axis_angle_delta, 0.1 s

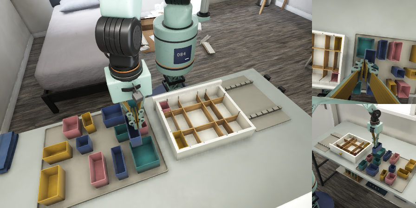R 655 -433 178, 1 -2 -100, -2 -100 2, 2. Camera 1055 -462 713, -64 18 -75, 32 95 -5

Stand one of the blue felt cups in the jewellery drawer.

position: -1.4 6.0 0.0; rotation: 0.86 0.51 0.06 1.3; gripper: 0.0
